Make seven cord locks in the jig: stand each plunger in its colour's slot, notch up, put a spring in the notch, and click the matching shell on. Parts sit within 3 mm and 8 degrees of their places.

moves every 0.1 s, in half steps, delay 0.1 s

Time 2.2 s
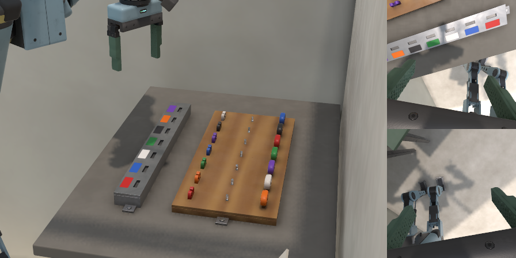C526 R350604449500600501428501431110e274552460 L469622570500600501435500424086e464570646

L516512496500474500460
L520516496500472500460
L523518494500470500460
L525520493500470500460
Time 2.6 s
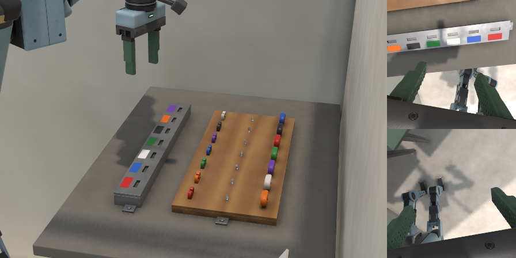C526 R350604449500600501428501431110e274552460 L473625569500600501452500412067e464569645

L525522493500468500460
L527524493500466498500
L527526493500466500500
L527524493500466500500
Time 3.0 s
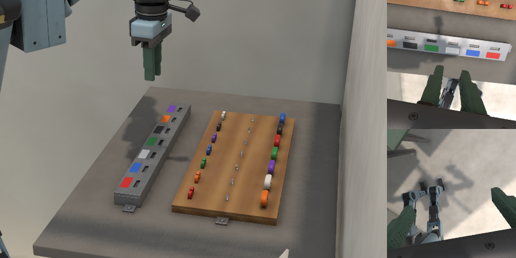C526 R350604449500600501428501431110e274552460 L478630567500600501475501403020e466568642

L527524493500466498500
L525524493500466498500
L525526493498464500500
L527526493498464500500
